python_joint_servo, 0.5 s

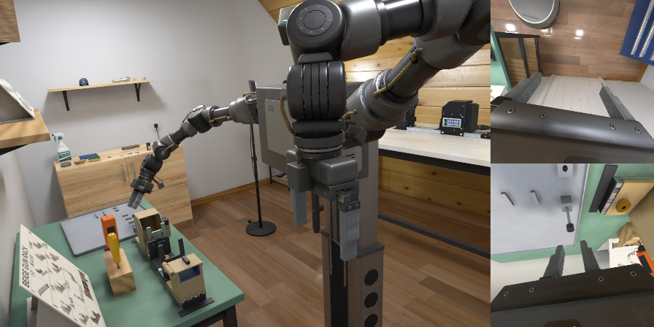R joints 73 70 -108 63 -18 24 74, 580 -622 985, 59 26 -77, -41 91 0, 30. L joints -4 124 9 119 -75 31 127, 352 513 1282, 0 0 -100, 0 100 0, 110. Torso joints 893. Base. Camera 616 903 1527, -35 -90 -27, -92 39 -9
right.servo_j([1.280, 1.220, -1.888, 1.107, -0.312, 0.424, 1.300])
right.gripper.move(0.030)
left.servo_j([-0.068, 2.161, 0.158, 2.081, -1.316, 0.542, 2.221])
left.gripper.move(0.110)
torso.move(0.893)
base.move(0.000, 0.000, 0.000)

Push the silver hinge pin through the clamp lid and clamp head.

right.servo_j([1.192, 1.161, -1.903, 1.033, -0.204, 0.435, 1.343])
left.servo_j([-0.067, 2.161, 0.157, 2.082, -1.316, 0.542, 2.221])
